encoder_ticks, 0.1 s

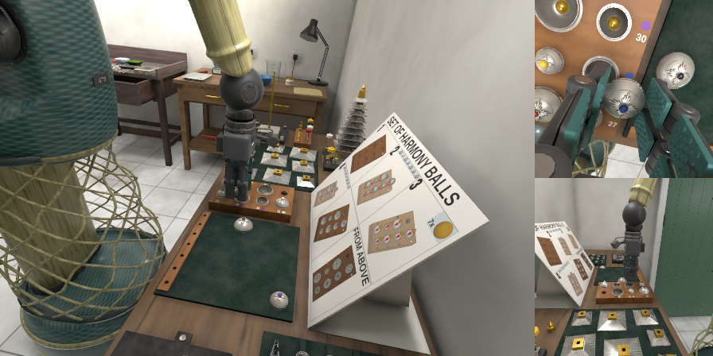R joints 141 5 10 122 -29 -21 35, 613 -171 76, 1 -1 -100, -5 -100 1, 35. Torso joints 577. Camera 705 -695 429, -4 85 -52, 99 10 8
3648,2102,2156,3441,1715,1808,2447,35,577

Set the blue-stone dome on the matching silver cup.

3636,2087,2174,3429,1720,1810,2461,29,578
